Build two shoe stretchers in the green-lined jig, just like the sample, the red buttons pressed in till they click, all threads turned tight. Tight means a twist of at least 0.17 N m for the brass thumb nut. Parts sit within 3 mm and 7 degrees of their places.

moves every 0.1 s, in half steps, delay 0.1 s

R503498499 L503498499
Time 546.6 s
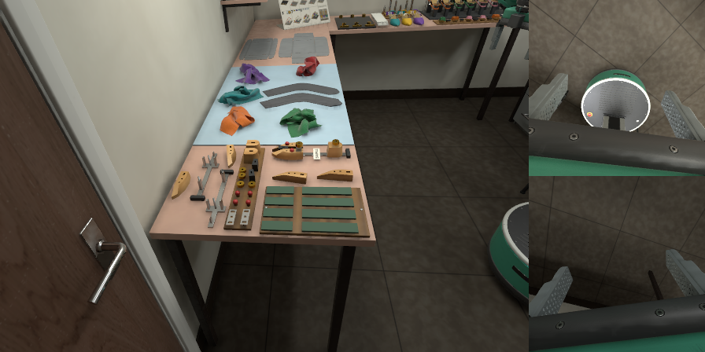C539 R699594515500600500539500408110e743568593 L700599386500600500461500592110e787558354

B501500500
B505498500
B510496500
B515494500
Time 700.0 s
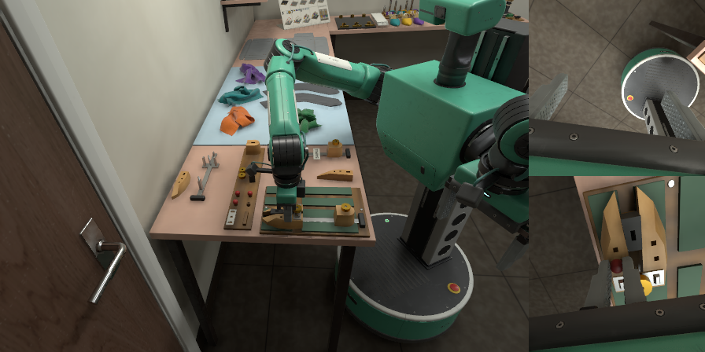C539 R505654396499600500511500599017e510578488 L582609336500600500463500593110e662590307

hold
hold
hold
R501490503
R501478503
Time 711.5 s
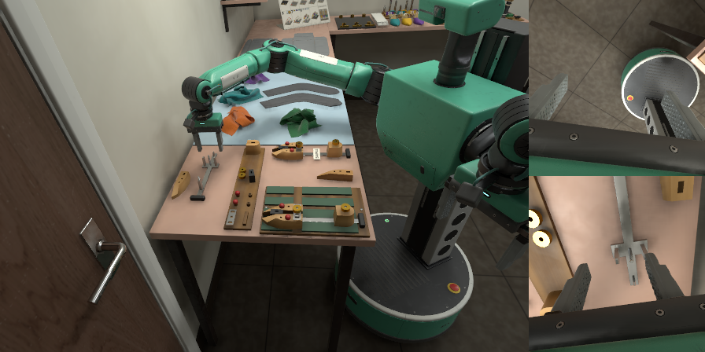C539 R442645472500600501400500509063e504592543 L582609336500600500463500593110e662590307

R486526517
R498514506
hold
R502498501
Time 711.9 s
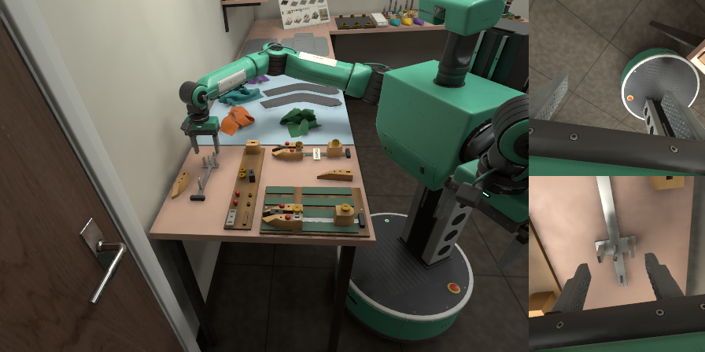C539 R439650476500600501400500509063e503595544 L581609336500600500463500593110e662590307

hold
R502502501
R503512499
R503522499
R503534499500502500500
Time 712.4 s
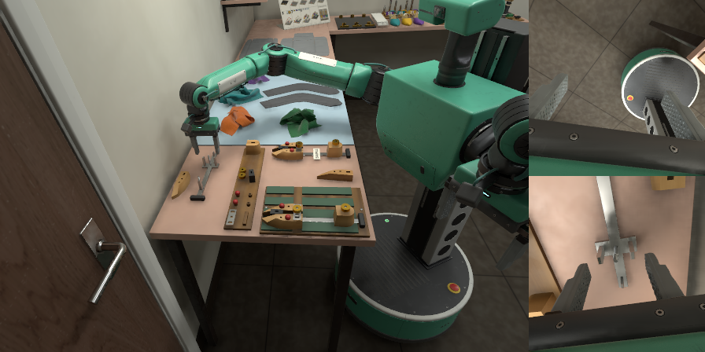C539 R439651476500600501400500509063e503596544 L582609336500600500463500593110e662590307

R502540501
R502532501
R502522501
hold
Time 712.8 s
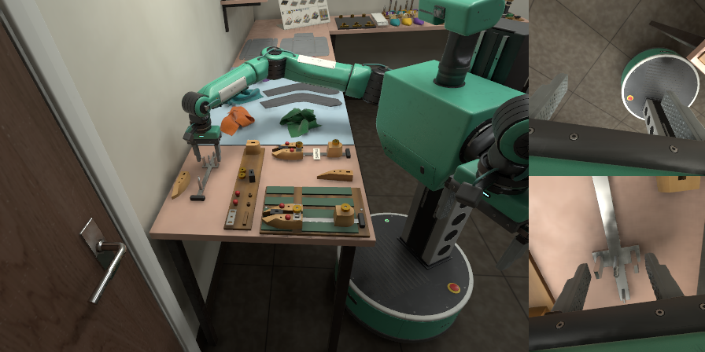C539 R439659475500600501401500510063e503599544 L581609336500600500463500593110e662590307

hold
R501498503499500502460
R501498503499500502460
R501498503500500500460
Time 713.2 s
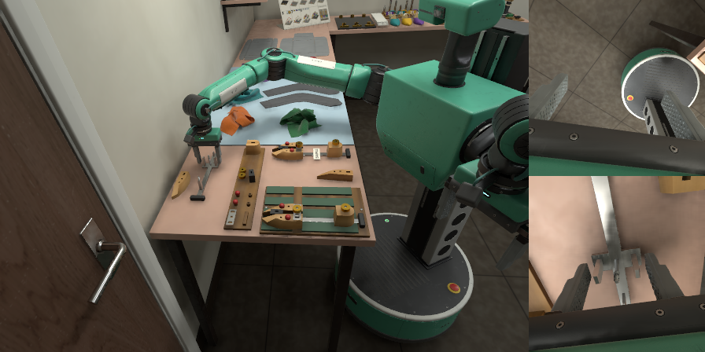C539 R439660475499600501401499510060e503600545 L582609336500600500463500593110e662590307

R502498501500500500490
R502498501500500500490
R502498501500500500490
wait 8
R502486501
R502474501
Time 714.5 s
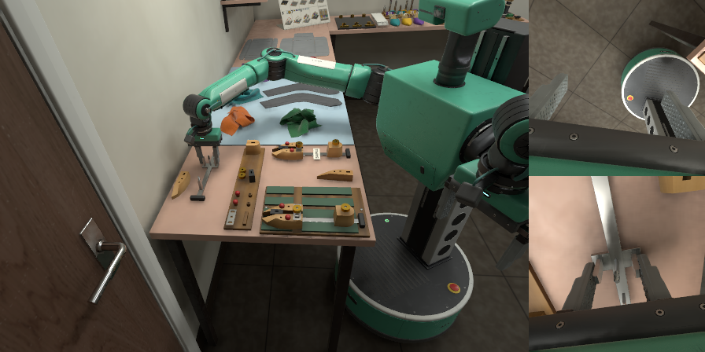C539 R439660475499600501401499510047e503600545 L582609336500600500463500593110e662590307

R502452501e502476492
R504432499498498499500
R515414492497492501500
R528412484497484501500
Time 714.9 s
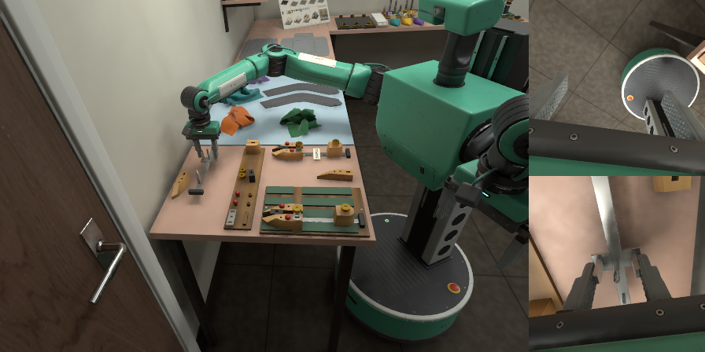C539 R439651475500600501400500509047e503595544 L581609336500600500463500593110e662590307

R544434474500476500500
R557464465500468500500
R563484461498464499500
R564492461498462499500
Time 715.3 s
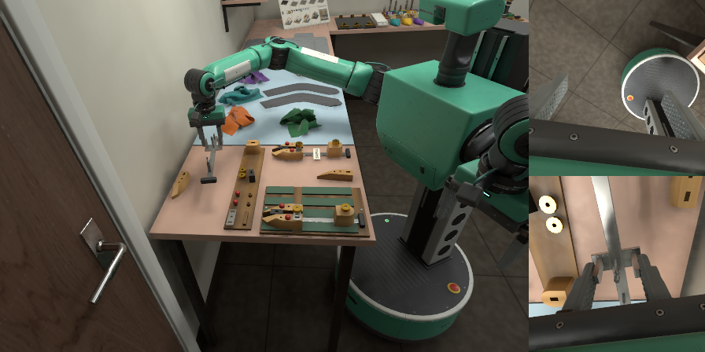C539 R448638469499600501400499492047e505589544 L582609336500600500463500593110e662590307

R564496461498464499500
R564496461498464499500e499492489
R563496461498464499500
R563496461498464499500
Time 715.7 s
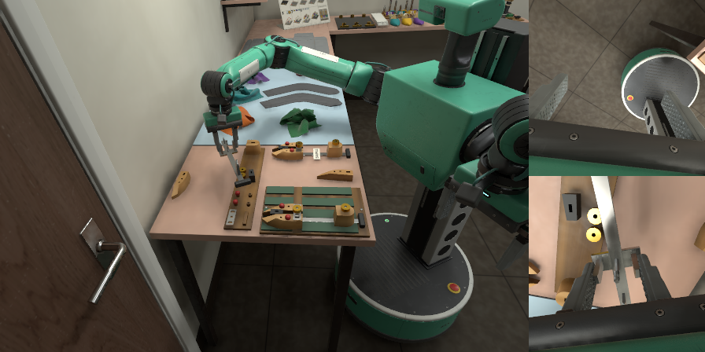C539 R462637461499600501407499464047e505588544 L581609336500600500463500593110e662590307

R564498461500462500500
R564498461500462500500
R564496461498464499500
R562496463499464497500
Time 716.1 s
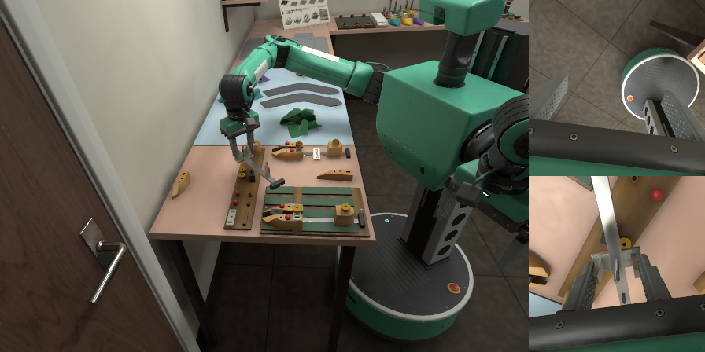C539 R475637452498600501421499439047e505587541 L582609336500600500463500593110e662590307

R562496463499464497500e496494474
R564498461498464499500e497490470
R564496461500464500500
R564496461500464500500
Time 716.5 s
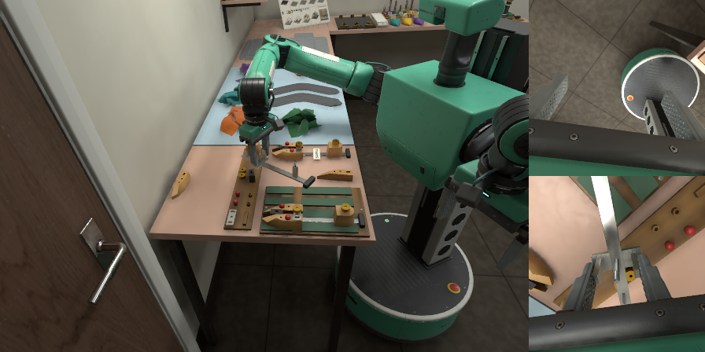C539 R489637443499600501440500420047e504586536 L581609336500600500463500593110e662590307

R562496463498464499500
R561498465499464497500
R559498466499466497500
R554500467500468500500
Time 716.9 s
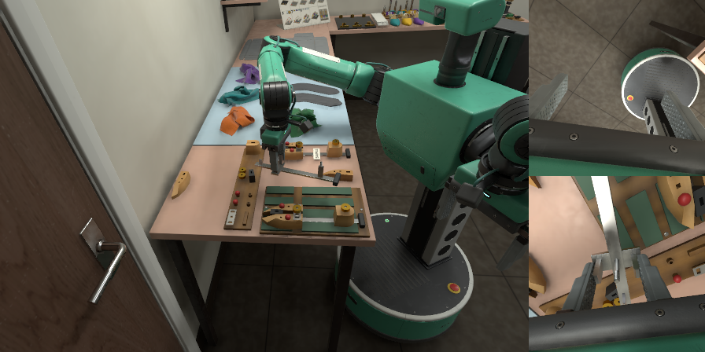C539 R502637434498600501465500406047e503585528 L582609336500600500463500593110e662590307

R551506470500470500500
R546514474499476497500
R529528486499484497500
R514542496e493520487
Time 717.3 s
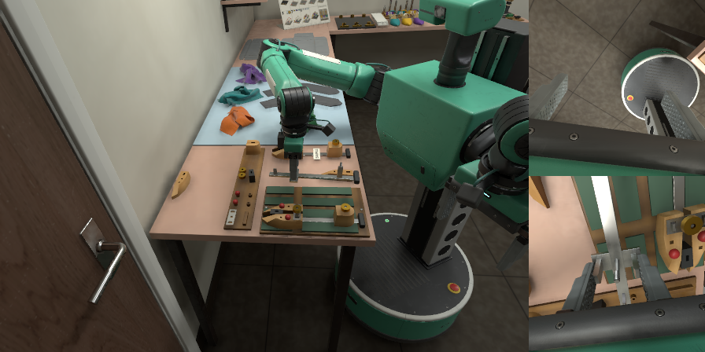C539 R513639427498600501486500401047e502586520 L582609336500600500463500593110e662590307

R504548499500498500500e494520492
R502548501e494522494
R501542503e494520498
R501530503499500497500
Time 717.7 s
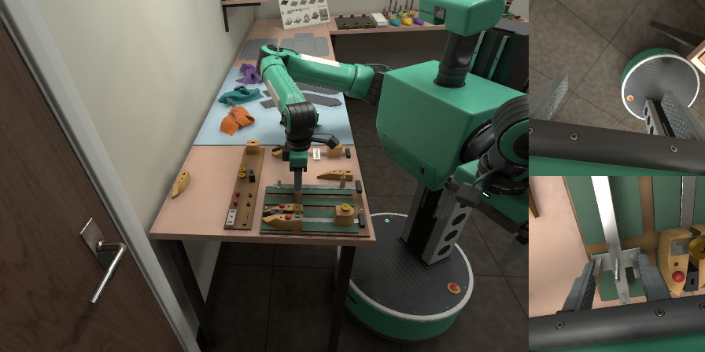C539 R515650426498600501490501401047e501590518 L582609336500600500463500593110e662590307

R501514503
hold
hold
R501502504
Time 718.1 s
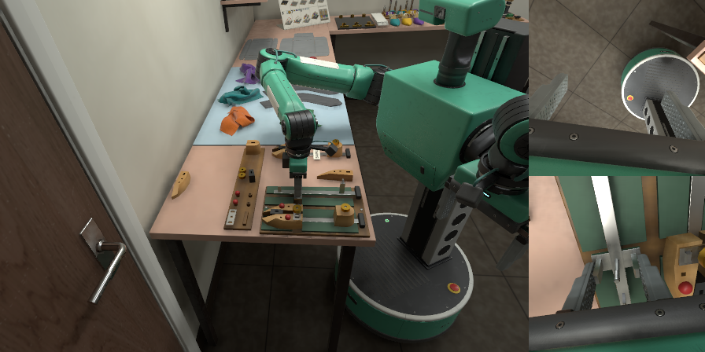C539 R515654426499600500490500401047e501592518 L582609336500600500463500593110e662590307

R499506504501500498500
R501508503
R501506503
R501504503
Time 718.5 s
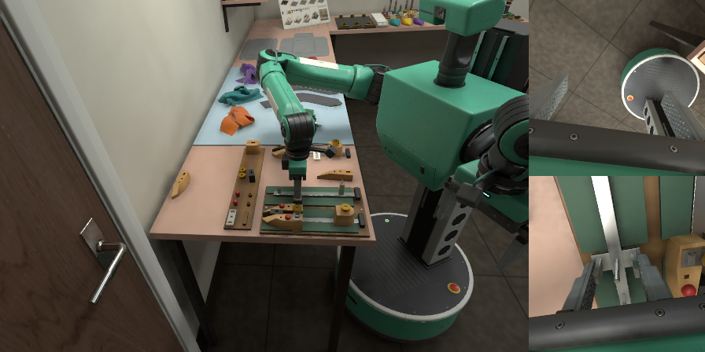C539 R515656426499600501490501401047e500593518 L582609336500600500463500593110e662590307

R501504503
R501506503
R501506503
hold
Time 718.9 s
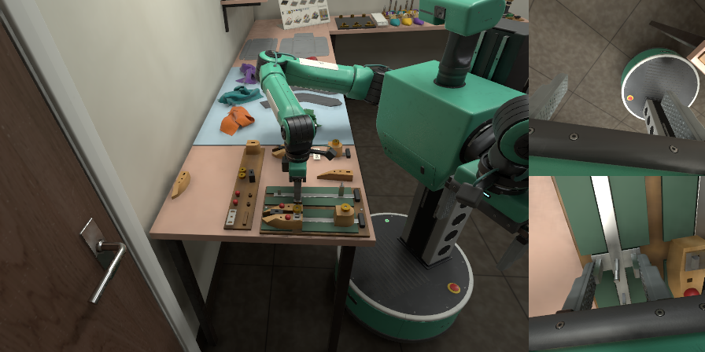C539 R515658426499600501490501401047e500594518 L582609336500600500463500593110e662590307

hold
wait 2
R501500503500500500510
R501500503500500500507
hold
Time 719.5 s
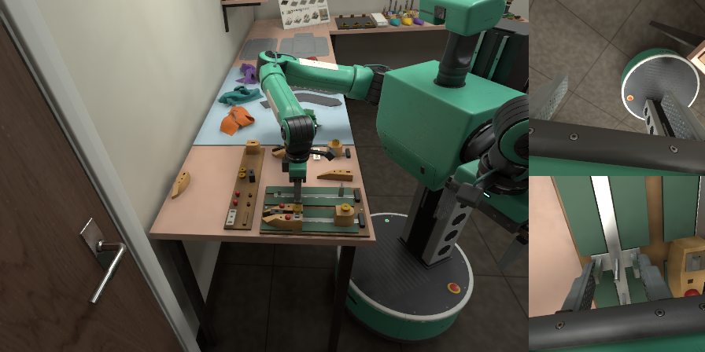C539 R515658426499600501490501401057e500594518 L582609336500600500463500593110e662590307

hold
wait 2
R501488503
R501474503
R499454504
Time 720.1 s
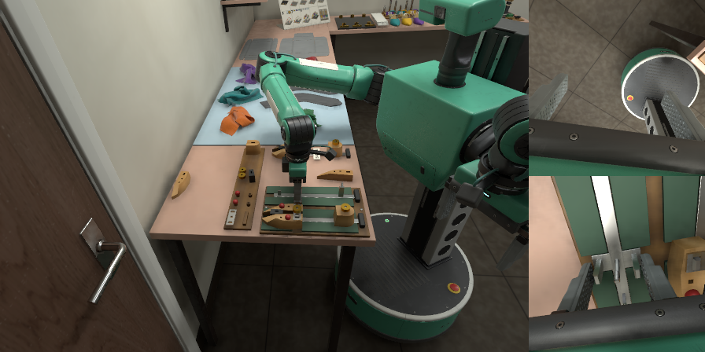C539 R515658426499600501490501401054e500594518 L582609336500600500463500593110e662590307

R497438510500506500515
R483442534500522500500
R468458563500540500500
R460478580500550500500e511488579
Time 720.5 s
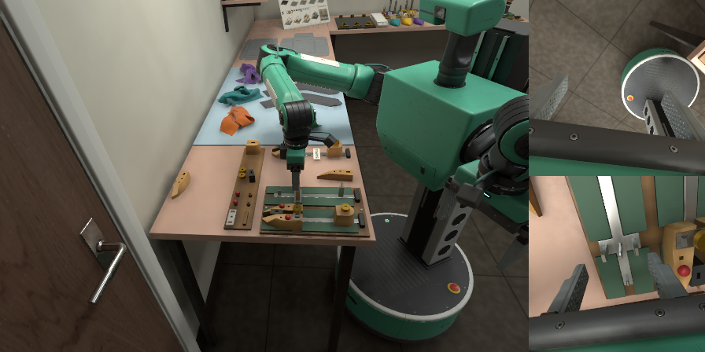C539 R513647429499600501483501402069e501589522 L582609336500600500463499593110e662590307

R457490583500554500500e514492582
R458496581500554500500e515500578
R458500581500554500500e516506576
R458498579500552500500e519506573
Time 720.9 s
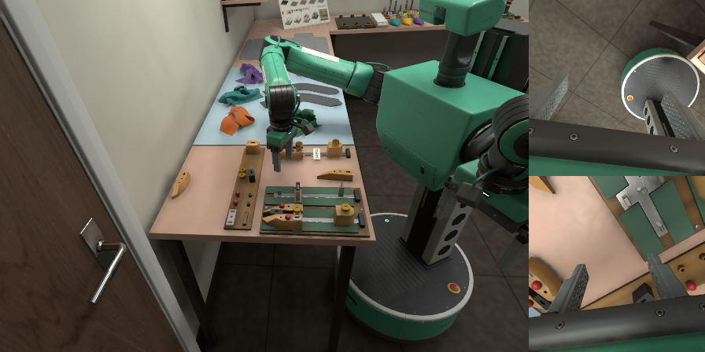C539 R504644446499600501446500416069e505587540 L582609336500600500463500593110e662590307

R458500581500552500500
R458500581500552500500
R458498581502552501500
R458498581502554501500
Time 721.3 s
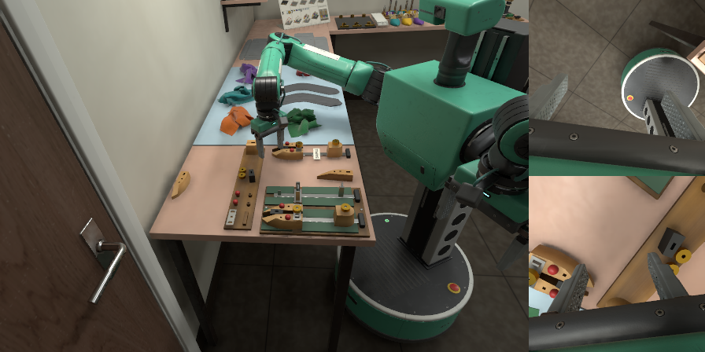C539 R494644463500600500417500444069e509590556 L582609336500600500463500593110e662590307

R458500579500554500500e528508557
R460502575500550500500e528508553
R462504574499548502500e526512546
R466512567502544501500
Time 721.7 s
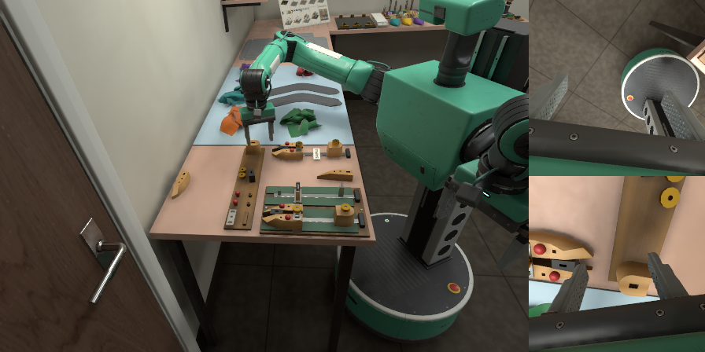C539 R485644481500600500402500481069e516592570 L582609336500600500463500593110e662590307

R472522556502536501500
R481526534500522500500
R490526518500512500500
R498514506
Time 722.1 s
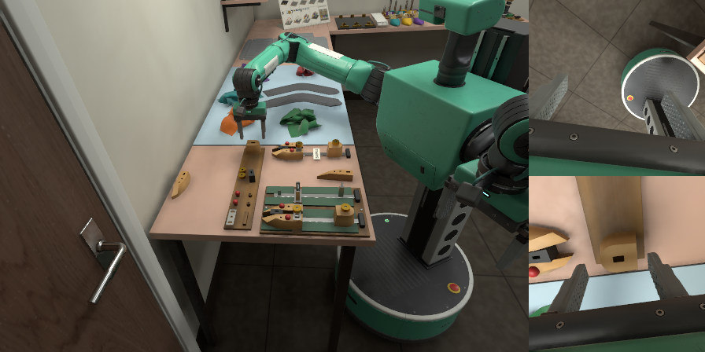C539 R478648492500600501400500507069e520596577 L582609336500600500463500593110e662590307

hold
hold
R504508499
R505520497
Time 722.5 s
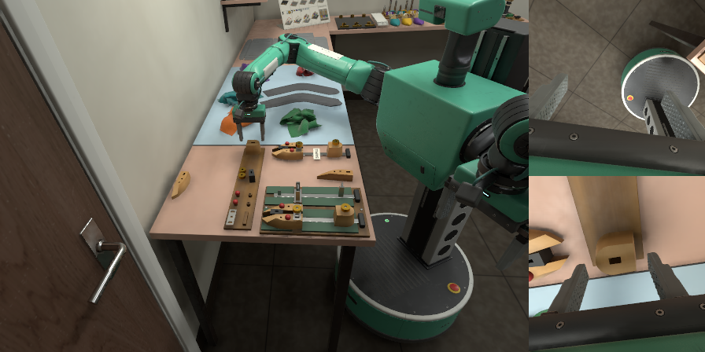C539 R478650493500600501400500509069e520597577 L582609336500600500463500593110e662590307

R504530499
R502532501
R502526501
R502518501
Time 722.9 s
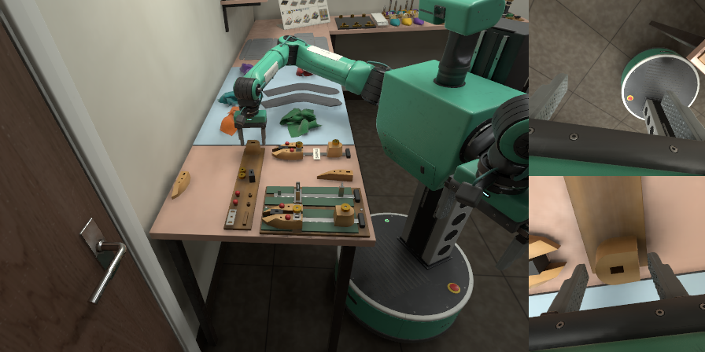C539 R478656493500600501400500509069e519599577 L581609336500600500463500593110e662590307

R502508501
hold
hold
R501498503500502500460
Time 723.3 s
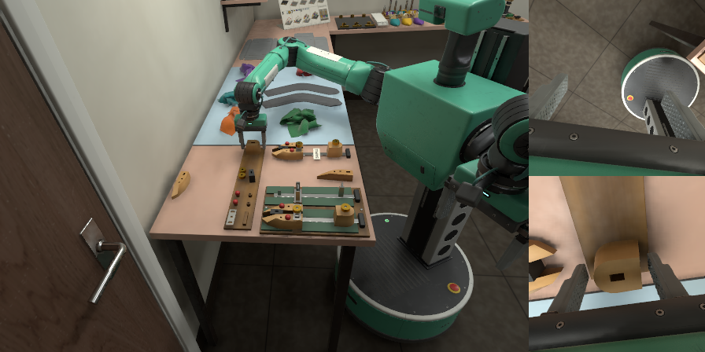C539 R478659493500600501400500509069e519600577 L582609336500600500463500593110e662590307

R501498503500502500460
R502498501499500502460
R502498501499498502490
R502498501500500500490
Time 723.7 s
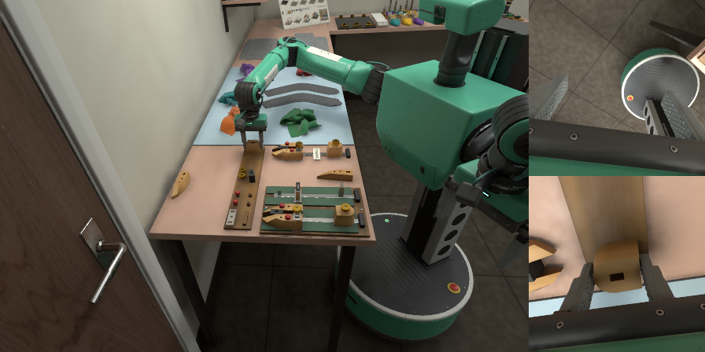C539 R478659493500600501400499510051e519600577 L581609336500600500463500593110e662590307

R502498501500500500490
hold
hold
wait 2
R502488501
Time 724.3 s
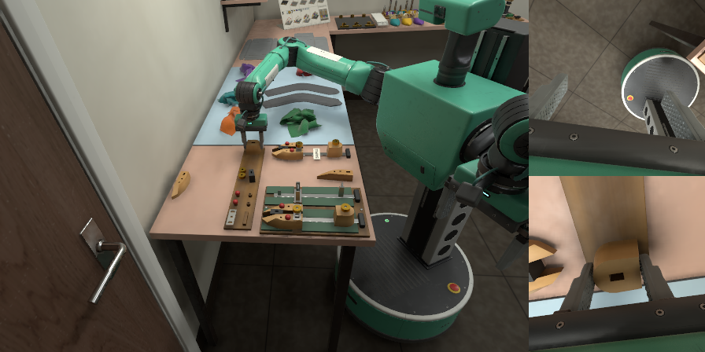C539 R479659493499600501400499509050e519600577 L582609336500600500463500593110e662590307

R502474501e501484496
R503456499
R508440494
R522426482
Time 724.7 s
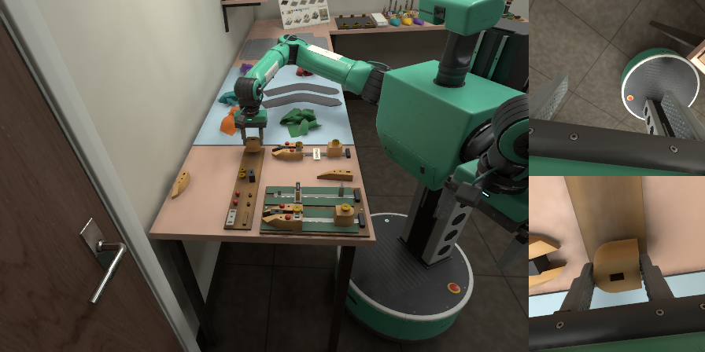C539 R479654493499600501400499509050e520597577 L581609336500600500463500593110e662590307

R536422465
R555444446
R567470433e483464459
R573488428
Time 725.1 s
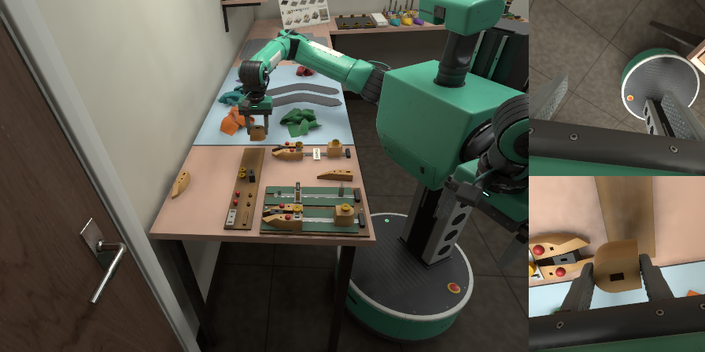C539 R486639485499600501400499510050e518591573 L582609336500600500463500593110e662590307

R575494427
R577500428
R575500427
R575498427e478472430
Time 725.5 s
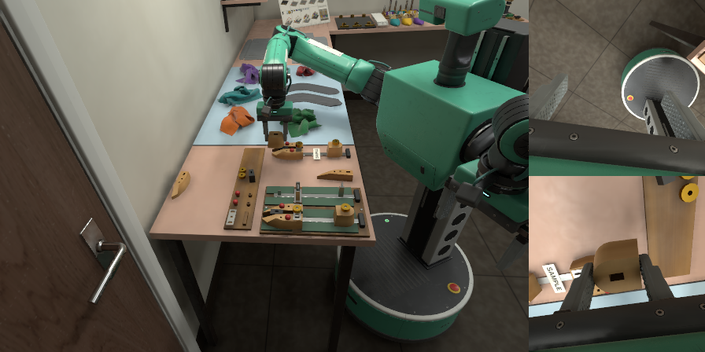C539 R502638469499600501400499510050e514585562 L582609336500600500463500593110e662590307

R573498427e482468425
R573498427e485468422
R575498427
R575496429
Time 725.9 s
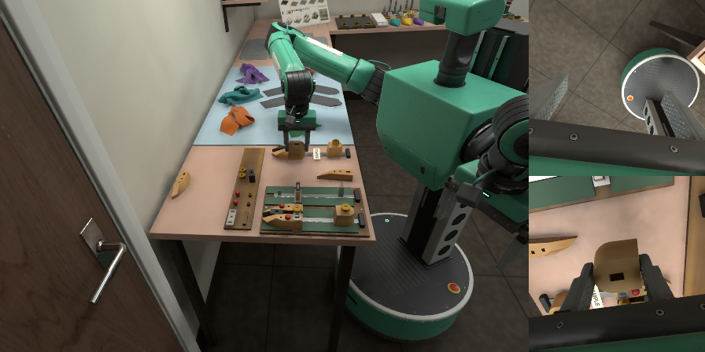C539 R518638452499600501400499510050e509578545 L582609336500600500463500593110e662590307

R575498429
R572498430
R570500432e503478409
R565504439e508482414
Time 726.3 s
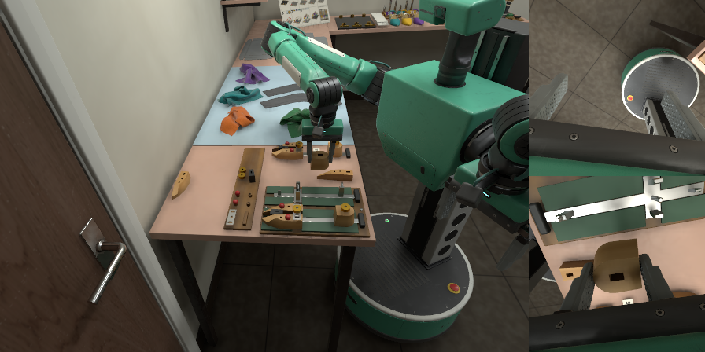C539 R534638436498600501400498510050e508573525 L582609336500600500463500593110e662590307

R557508446e509488425
R539512464
R521516481
R508510494
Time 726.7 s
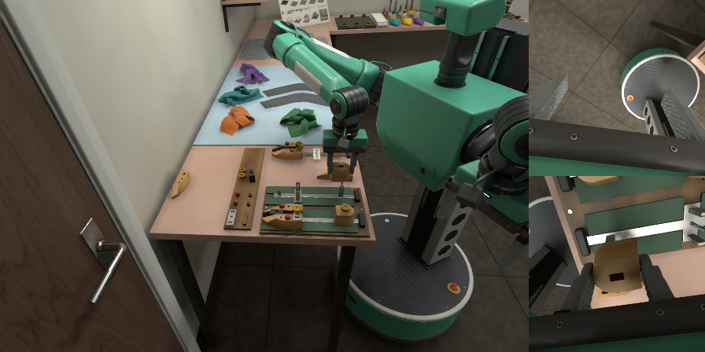C539 R546640424498600501400498510050e510570508 L582609336500600500463500593110e662590307

R504502501
hold
hold
hold
hold
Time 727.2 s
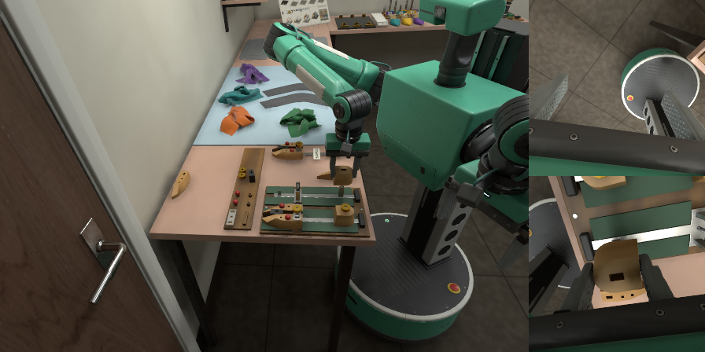C539 R547642423499600501400498510050e510570507 L582609336500600500463500593110e662590307

hold
R499500504
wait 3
R504504501
R506510502501500498500
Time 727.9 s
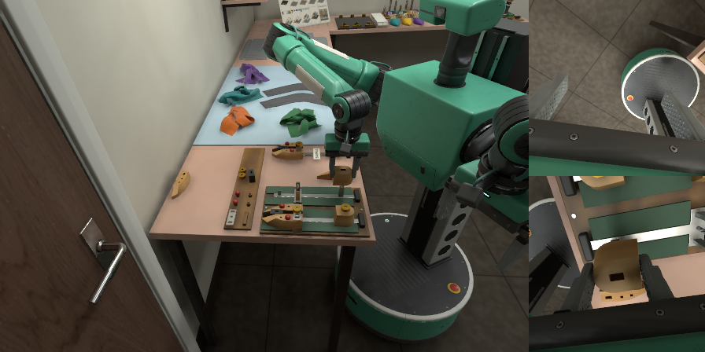C539 R547642423499600501400498510050e510570507 L582609336500600500463500593110e662590307

R504510501
R502510501
R501510503
R501514503
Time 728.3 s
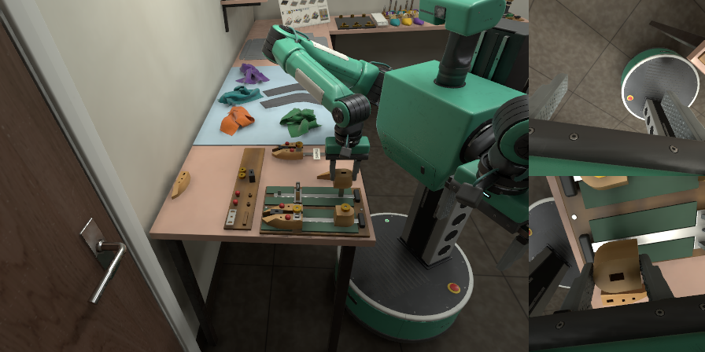C539 R547645423500600501400499510050e509572506 L582609336500600500463500593110e662590307

R501520503
R501526503
R501528503
R501530503
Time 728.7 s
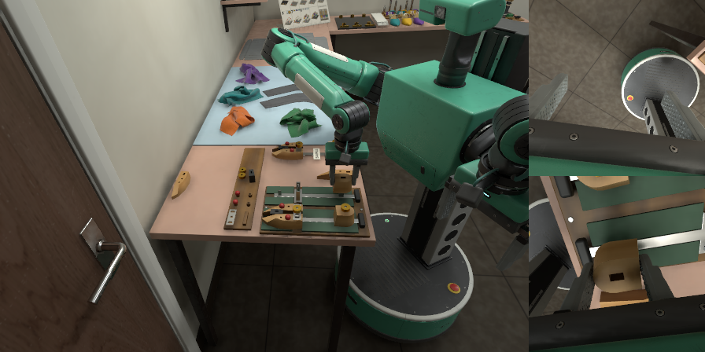C539 R547650423499600501400499510050e508574505 L582609336500600500463500593110e662590307

R501528503
R501526503
R501520503
R501512503
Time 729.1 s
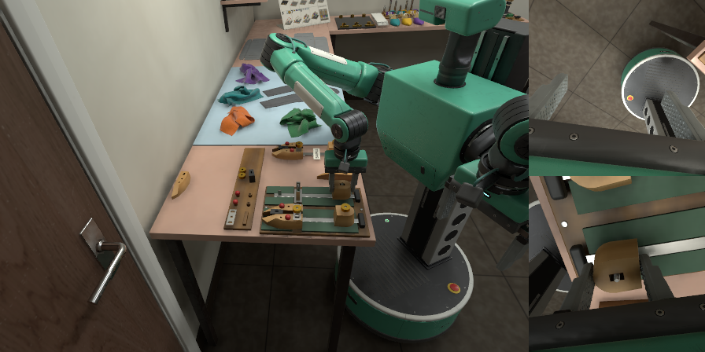C539 R547657423499600501400499510050e507577503 L582609336500600500463500593110e662590307

R501506503
hold
hold
hold
R501500503500500500510
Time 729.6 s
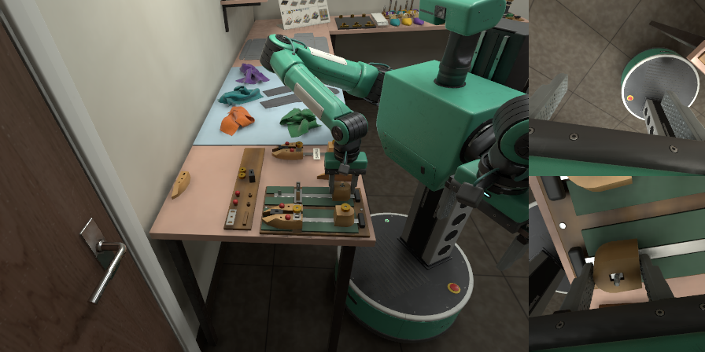C539 R547658423499600501400499510051e507578503 L582609336500600500463500593110e662590307

R501500503500500500507
hold
hold
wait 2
R501490503
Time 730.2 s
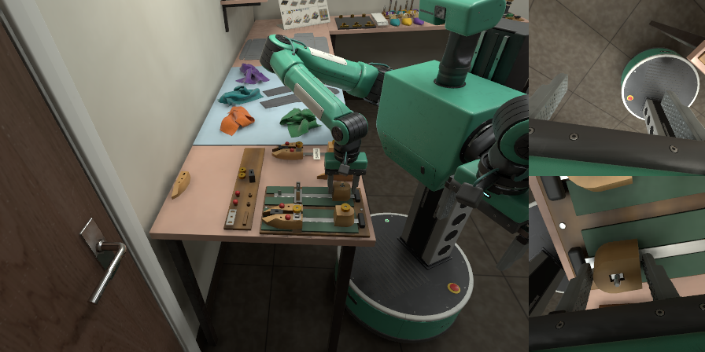C539 R547658423499600501400499510058e507578503 L582609336500600500463500593110e662590307

R501478503
R501458503e508478507
R497442503500498500477e510472516
R473438513e506480535
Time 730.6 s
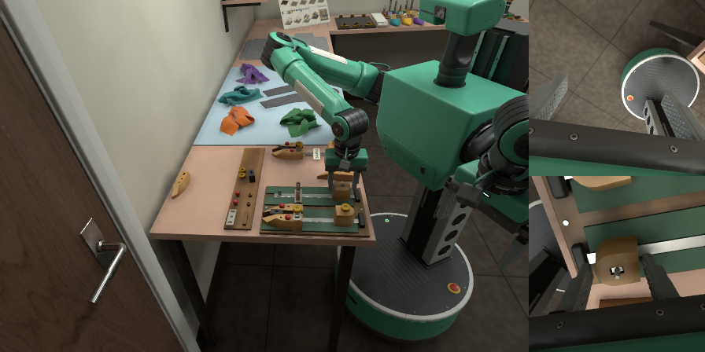C539 R547653423499600501400499510058e507575504 L582609336500600500463500593110e662590307

R444444524500496500500
R424466535500492500500
R413486538500492500500
R408498538500492500500
